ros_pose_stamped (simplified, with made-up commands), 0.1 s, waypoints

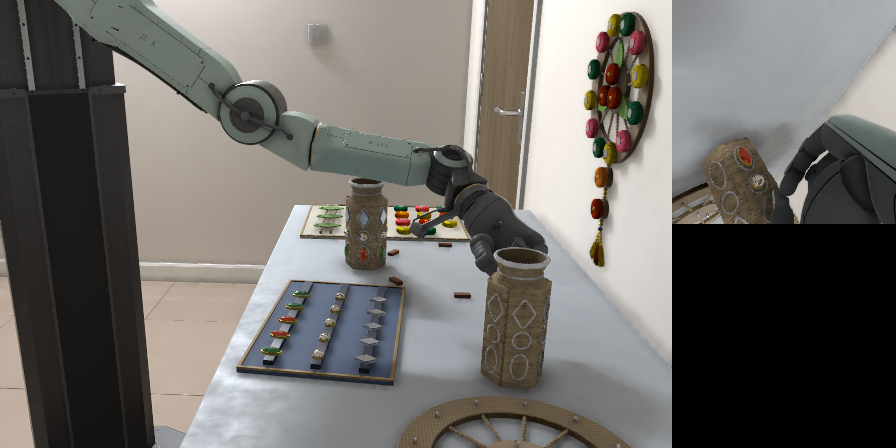R 705 438 105, 74 -66 -12, 50 67 -56, 3, tips 22 40 129, 25 70 131, 8 54 75, -13 51 67. Camera 1261 -188 431, -82 50 -29, 52 85 1
pose: {position: {x: 0.7052, y: 0.4380, z: 0.1045}, orientation: {x: 0.049, y: 0.748, z: -0.405, w: 0.523}}
gripper: {position: 0.0032}
thumb: {thumb_x: 0.0221, thumb_y: 0.0395, thumb_z: 0.1289}
index: {index_x: 0.0253, index_y: 0.0695, index_z: 0.1309}
middle: {middle_x: 0.0083, middle_y: 0.0541, middle_z: 0.0754}
ring: {ring_x: -0.0135, ring_y: 0.0515, ring_z: 0.0675}

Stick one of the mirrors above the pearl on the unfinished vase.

pose: {position: {x: 0.7208, y: 0.4282, z: 0.1046}, orientation: {x: 0.055, y: 0.751, z: -0.394, w: 0.527}}
gripper: {position: 0.0012}
thumb: {thumb_x: 0.0231, thumb_y: 0.0457, thumb_z: 0.1261}
index: {index_x: 0.0261, index_y: 0.0628, index_z: 0.1272}
middle: {middle_x: 0.0084, middle_y: 0.0533, middle_z: 0.0761}
ring: {ring_x: -0.0134, ring_y: 0.0506, ring_z: 0.0680}
